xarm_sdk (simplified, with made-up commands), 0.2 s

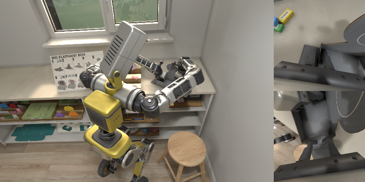R 561 -159 65, 1 14 -99, 100 -6 0, 48. L 603 -1 29, 60 2 -80, -6 -100 -7, 22. Base. Camera -441 -516 923, 59 45 -67, 57 -82 -5
right.set_servo_cartesian([561.0, -158.8, 65.1, 179.8, -8.1, 86.3])
right.set_gripper_position(368)
left.set_servo_cartesian([603.0, -1.1, 29.5, -174.7, -36.9, -6.7])
left.set_gripper_position(174)
base.move(0.0, 0.0, 0.0)

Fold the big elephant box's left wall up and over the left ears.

right.set_servo_cartesian([559.9, -159.1, 60.2, 179.9, -8.0, 86.3])
right.set_gripper_position(372)
left.set_servo_cartesian([599.6, -0.4, 47.0, -174.7, -36.8, -6.7])
base.move(0.1, -0.1, 0.0)
